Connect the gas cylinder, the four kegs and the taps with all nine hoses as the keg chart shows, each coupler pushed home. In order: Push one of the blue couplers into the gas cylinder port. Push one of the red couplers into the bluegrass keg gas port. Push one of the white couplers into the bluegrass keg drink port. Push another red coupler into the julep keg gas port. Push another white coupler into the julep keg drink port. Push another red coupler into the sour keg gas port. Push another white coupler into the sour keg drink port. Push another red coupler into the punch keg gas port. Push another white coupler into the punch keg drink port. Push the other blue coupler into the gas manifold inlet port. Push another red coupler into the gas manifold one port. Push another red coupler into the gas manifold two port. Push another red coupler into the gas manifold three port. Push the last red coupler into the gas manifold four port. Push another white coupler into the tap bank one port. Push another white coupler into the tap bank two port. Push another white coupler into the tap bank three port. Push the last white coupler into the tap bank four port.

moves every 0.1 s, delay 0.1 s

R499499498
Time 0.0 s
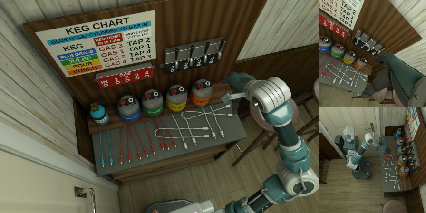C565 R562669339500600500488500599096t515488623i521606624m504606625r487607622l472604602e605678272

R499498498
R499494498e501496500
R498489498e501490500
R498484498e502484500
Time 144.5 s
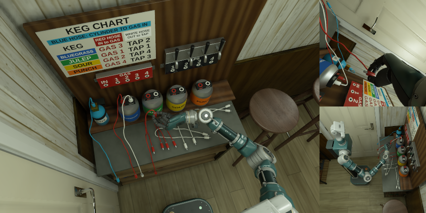C565 R493737357418509557442491419010t514534625i524558626m506559625r490543556l478541551e608747300

R482498545497512502500
R484500545498512502500
R486504545498512501500
R489513541499512501500
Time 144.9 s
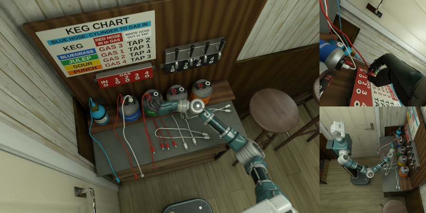C565 R488737374427509567432486428010t514534625i524558626m506559625r490543556l478541551e595744304

R491522536500511500500
R494529522500507499500
R497526510500504500500
R499517502
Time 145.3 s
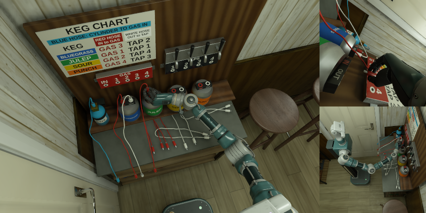C565 R485748388436510576424485437010t514534625i524558626m506559625r490543556l478541551e586744304

hold
Rt502525490i497487495
hold
hold
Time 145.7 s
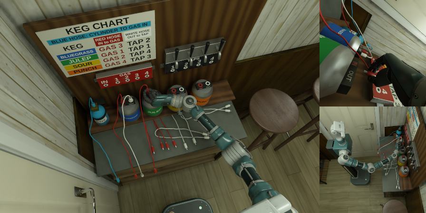C565 R485749388436509576423485438010t514534625i524558626m506559625r490543556l478541551e585745303

hold
hold
hold
hold
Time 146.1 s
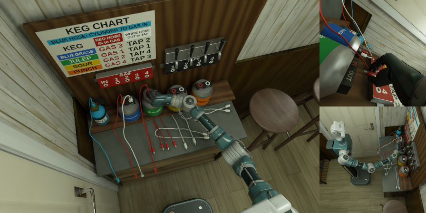C565 R485749388436509576423485438010t514534625i524558626m506559625r490543556l478541551e585745303

hold
hold
hold
hold
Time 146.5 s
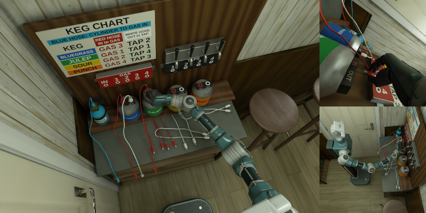C565 R485749388436509576423485438010t514534625i524558626m506559625r490543556l478541551e585745303

hold
hold
hold
hold
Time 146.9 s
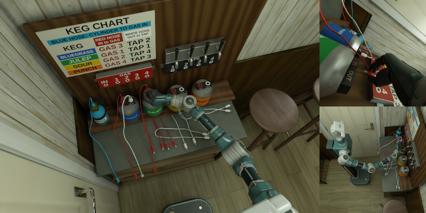C565 R485749388436509576423485438010t514534625i524558626m506559625r490543556l478541551e585745303

hold
hold
hold
hold
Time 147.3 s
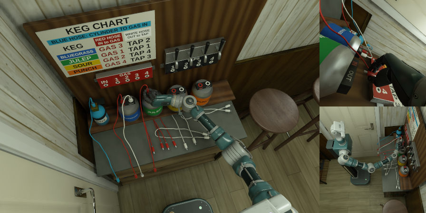C565 R485749388436509576423485438010t514534625i524558626m506559625r490543556l478541551e585745303

hold
R500503498501500498500
R500506497502500496500
R500508497503500495500
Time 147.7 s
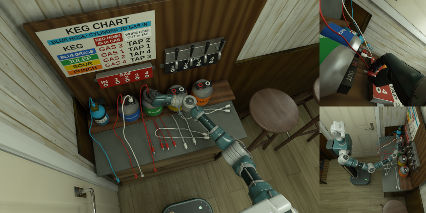C565 R486750388436510576423487438010t514534625i524558626m506559625r490543556l478541551e585745303

R500508497502500496500
R500509498501500497500
R499509498
R499509498t501525490
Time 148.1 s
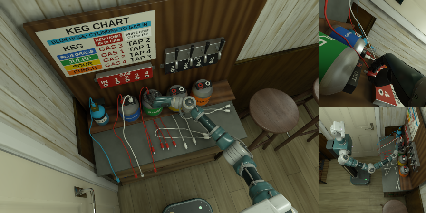C565 R486754388437512577422492437010t514534625i524558626m506559625r490543556l478541551e586745303

R499509498500500501500
R499508499499500501500
R499508499499500501500
R500506499499500501500
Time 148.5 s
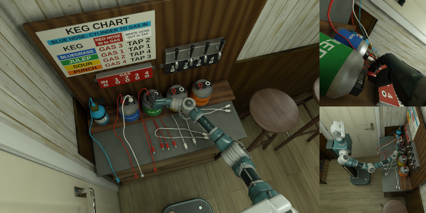C565 R485757387436511576423491437010t512534625i524557626m506560625r490543556l478541551e584746302

hold
Rt505524491m500486493
hold
hold
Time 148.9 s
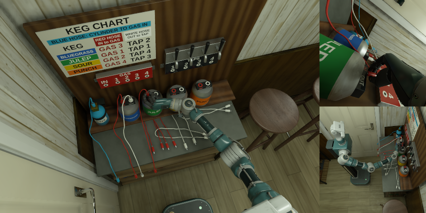C565 R485758387436511576423489437010t511534624i524557626m507560625r490543556l478541551e583746302

hold
Rt506525491
hold
hold
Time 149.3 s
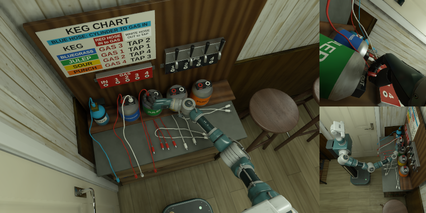C565 R485758387436511576423489437010t512534625i524557626m507560625r490543556l478541551e583746302

R500502500498500501500
R500501500496500503500
R500501500496500503500
R500502500497500503500
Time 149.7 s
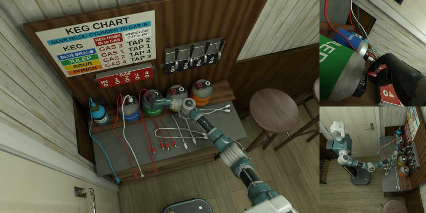C565 R485758388436511576423485437010t512534625i524557626m507560625r490543556l478541551e582746302

hold
hold
Rt505519494i498491497m499490496
R499501499t502507498i499497499m500496498
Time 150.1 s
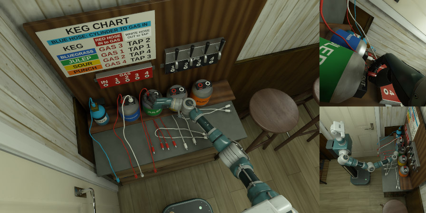C565 R485758388435511576424482438010t512534625i524557626m507560625r490543556l478541551e582746302

Rt500499500i500501500m500501500
R499500499499500499500t500499500i500501500m500501500
R499496499494499497500t500498500i500502500m500502500
R500492500489497495500t501498500i500502500m500502500
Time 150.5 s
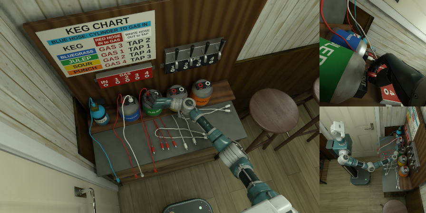C565 R485758388435513575424482438014t511531625i524559626m507562626r490543556l478541551e582745302

R500489500486496493500t501495500i500507500m500505500r500499501l500499501
R499489500485496492500t502497500r500499502
R499489500485496491500t502499500i500504500m500502500r500498506l500499504
R499490500485495491500m499499500r500499504l500499504
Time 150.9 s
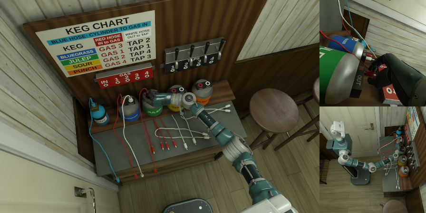C565 R485755388434536566425476438023t513528625i524565626m507567626r490542558l478540552e585736309

R499490501485495492500t501501500r500499507l501499506
R499490501484496492500r500499505
R499490501484496492500l501499504
R499490500486496492500t501500500l500500502
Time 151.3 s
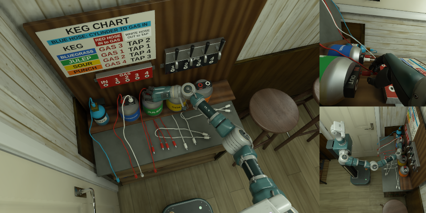C565 R485752389436557551426471440022t514529625i524565626m506565626r490540565l479539558e580724315

R499493499491497495500r500500501
hold
R500499498
hold
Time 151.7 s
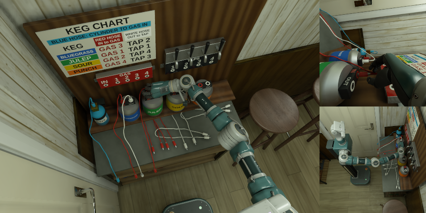C565 R485751389437563545426469440022t515529625i524565626m506565626r490540566l478539559e575719316

hold
hold
hold
R500500497
R500500496
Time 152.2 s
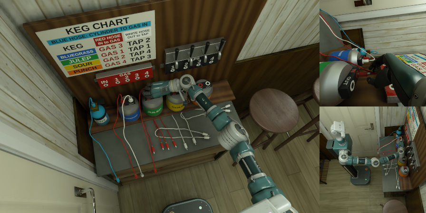C565 R485751389437563545426469440022t515529625i524565626m506565626r490540566l478539559e575719316

hold
R499499497
hold
hold
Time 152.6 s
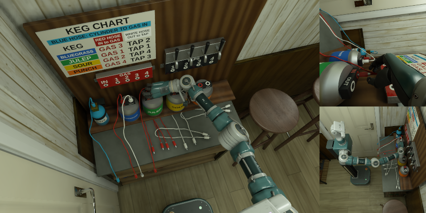C565 R485751389437563545426469440022t515529625i524565626m506565626r490540566l478539559e576719316

Rt500507500i500493500m500495500
hold
Rt500507499i500492499m500494499
Rt500506499i500492499m500494499
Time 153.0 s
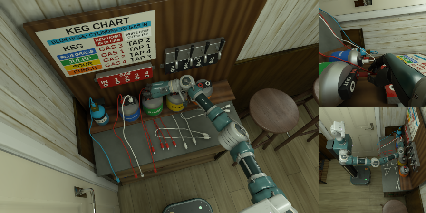C565 R485751389437563545426469440008t515535625i524557626m506559625r490540566l478539559e576719316

Rt500506500m500495500
Rt500499500i500495500m500496500
Rm500495500
Rt500499499i499500499m500494499
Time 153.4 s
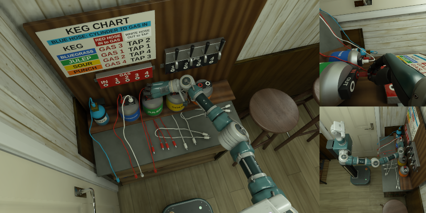C565 R485750389437563545426469440005t515535625i524552626m506556626r490540566l478539559e576719316

Ri499501500m500494500
Rm500494500
Rm500494499
Rt501505499i500498499m500497498
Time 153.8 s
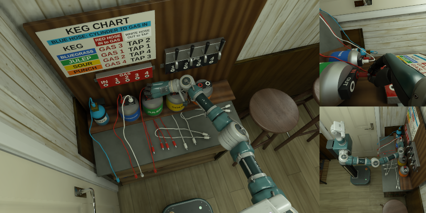C565 R485750389437563545426469440004t514533625i523554626m506551627r490540566l478539559e576719316

Rt501511497i499495498m500496497r500500498l500500499
Rt501512497m499495497r500500497l501500497
R500499497
R500499497r500500497
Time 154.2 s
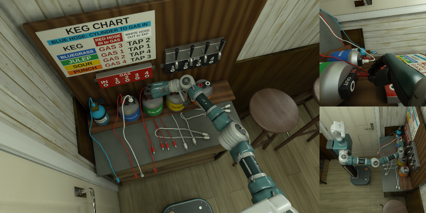C565 R485750389437563545426469440001t514535624i523551625m506552626r490540563l479539557e576719316

Rr500500497l501500498
Rl500500498
Rr500500497l500500498
Rl500500498
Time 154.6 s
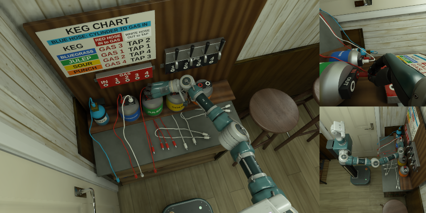C565 R485751389437563545426469440001t514535624i523551625m506552626r490540560l479539555e576719316

R500501497r500501497l500501498
R502502497l500501498
R503505497
R503508497t502511497i499496499m500494497r499501498l500501499
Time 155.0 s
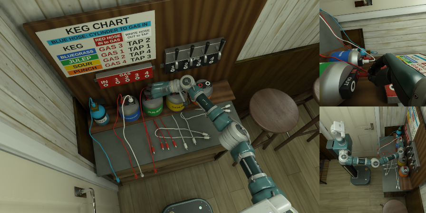C565 R486751388437563545426469440000t513536624i523551625m506551626r491541558l479540552e577720316

R501510498t503513496i499495498m500493496l500501499
R501512499t502508498i500497499m500495498r499502499
R500514499r500501502l500500501
R501516500r500500503l501499502
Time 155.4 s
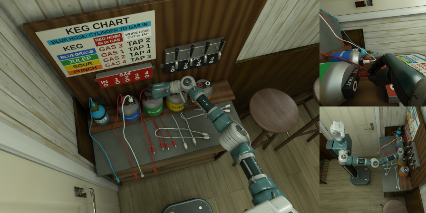C565 R486752388436562545427469440000t513537624i523552625m506552626r490542557l478541552e576720316

R501515500r500499503l501499503
R502514500r500499502
R502513500r500499502l500500502
R501510500
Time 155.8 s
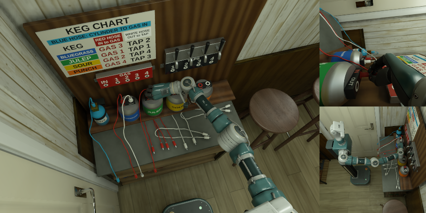C565 R486753388436562545427468439000t512537624i524552625m506552626r490541561l479540555e574720315

R501506500
R501502499
R501501499
hold
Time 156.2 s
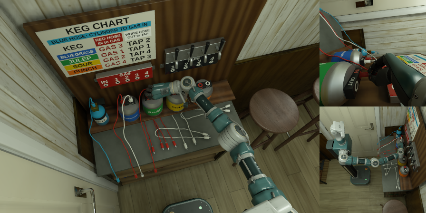C565 R486753388437563545427469440000t513537624i524552625m506552627r490541561l478540555e576720316

hold
hold
hold
R500501499t503506498i499497499m500495497
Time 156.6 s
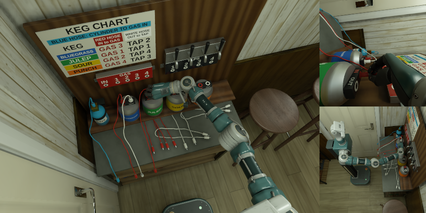C565 R486753388437563545426469440000t513537624i524552625m506552627r490541561l478540555e576720316

Rt503501499i500503500m500502498r500500502l500500501
Rt502493500i501511501m500511499r500499503l501499503
R500500497t502489501i501513501m500514499r500498503
R504498492t501488501i501513500m500513500r500499503l501499503
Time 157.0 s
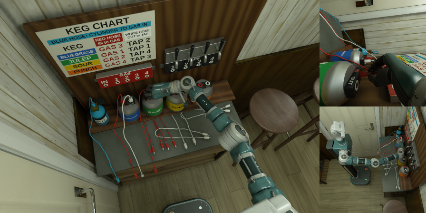C565 R486753389437564545426469440014t515532624i525561626m506562625r490540564l479539558e576721316

R511497486t500494500i499507499m500507500r500500502l500500502e525516498
R521497478t500498500i499503499m500502500l500500501
R527496472i499500500
R533495467m500499500
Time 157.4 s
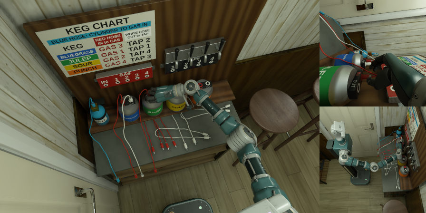C565 R495752379437563545426469440027t515526624i524568625m507568625r490540566l479539560e593728314

R535494465
R535494465
R533494467
R527495473
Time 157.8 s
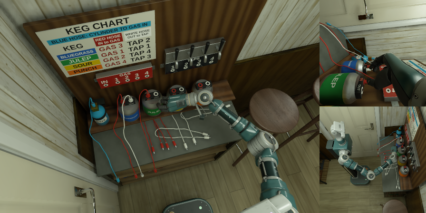C565 R508750367437563546426469440027t515526625i524567625m506567625r490540566l479539560e615732309

R520496480
R510498489
R503499495
hold
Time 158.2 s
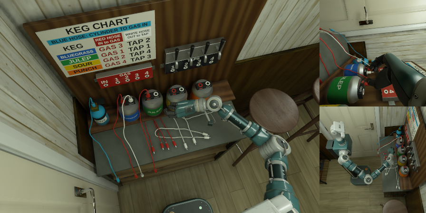C565 R513749362437563545426469440027t515526625i524567625m506567625r490540566l479539559e622732306

hold
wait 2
R499500500
hold
hold
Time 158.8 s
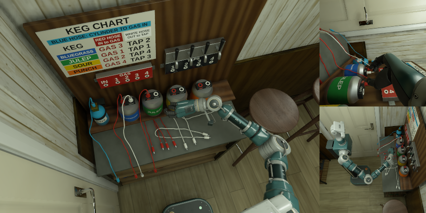C565 R513749362437563545426469440027t515526625i524567625m506567625r490540566l479539559e622732306

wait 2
B501496502
B502489505
B503479509
R502500500 B504471512
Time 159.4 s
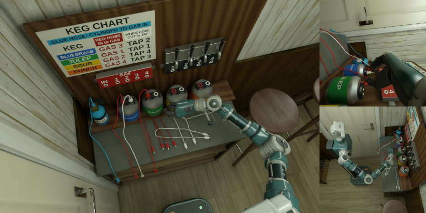C565 R514749363437563544427469439027t515526625i524567625m506567625r490540566l479539559e625732308

B506464515
B507458517
B508453519
B508450521
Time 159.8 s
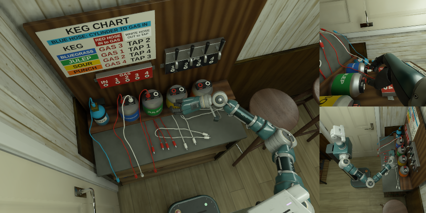C565 R522749367435563542429469436027t515526625i524567625m506567625r490540566l479539559e636732318

B509448523
B509446523
B509447523
B509449522
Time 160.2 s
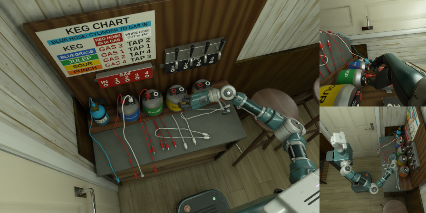C565 R533749373432563537434469432027t515526625i524567625m506567625r490540566l479539559e649732331

B508452520
B507456518
B506462516
B505469513
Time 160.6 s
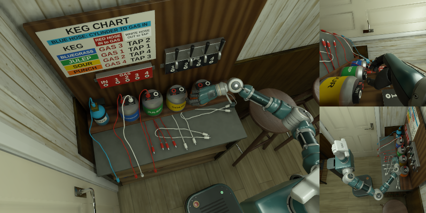C565 R543749380430563533438469428027t515526625i524567625m506567625r490540566l479539559e660732343

B504477510
B502485507
hold
hold
